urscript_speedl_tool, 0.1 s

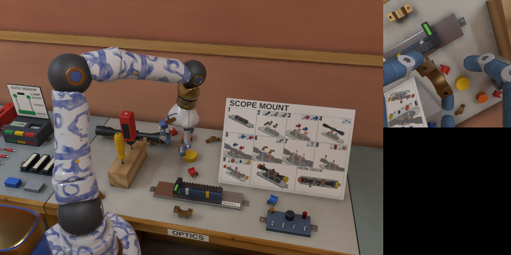R -62 700 917, -21 98 4, -33 -11 94, 59, tips 0 -40 146, 27 16 145, -35 21 147. Base. Camera 915, -2 57 82, 100 3 0

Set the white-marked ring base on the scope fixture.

speedl(in_tool([-0.048, -0.041, 0.191, -0.01, -0.04, 0.10]), a=5)
rq_move(177)
set_thumb([0.000, 0.000, 0.000])
set_index([0.000, 0.000, 0.000])
set_middle([0.000, 0.000, 0.000])
set_base([0.000, 0.000, 0.00])
